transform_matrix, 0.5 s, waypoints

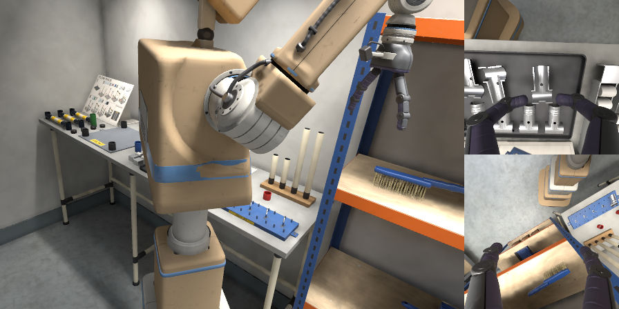R 364 -187 532, 0 0 -100, 0 100 0, 126, tips 0 -74 146, 0 74 147. L 5 629 61, -1 -1 -100, -61 79 0, 41, tips 0 29 130, 0 -28 131. Base. Camera -172 -676 670, 35 85 -39, 94 -34 10
right matrix: -1.000 0.000 -0.002 0.364 0.000 1.000 -0.001 -0.187 0.002 -0.001 -1.000 0.532; gripper: 0.126; thumb: 0.000 -0.074 0.146; index: 0.000 0.074 0.147
left matrix: -0.793 -0.609 -0.007 0.005 -0.609 0.793 -0.005 0.629 0.008 0.000 -1.000 0.061; gripper: 0.041; thumb: 0.000 0.029 0.130; index: 0.000 -0.028 0.131
base: 0.000 0.000 0.000

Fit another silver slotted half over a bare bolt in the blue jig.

right matrix: -1.000 0.000 -0.002 0.364 0.000 1.000 0.000 -0.188 0.002 0.000 -1.000 0.532
left matrix: -0.793 -0.609 -0.007 0.003 -0.609 0.794 0.000 0.628 0.005 0.004 -1.000 0.012; index: 0.000 -0.029 0.131
